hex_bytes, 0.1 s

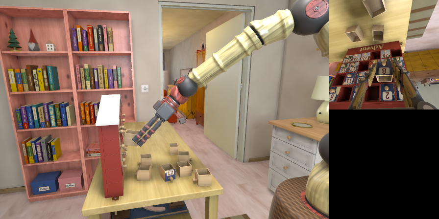R -104 247 685, -69 72 -2, 3 0 -100, 49. Base. Camera 448, 0 19 98, 100 2 0

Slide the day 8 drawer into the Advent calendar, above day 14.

7DE809820800800800AC0800800800
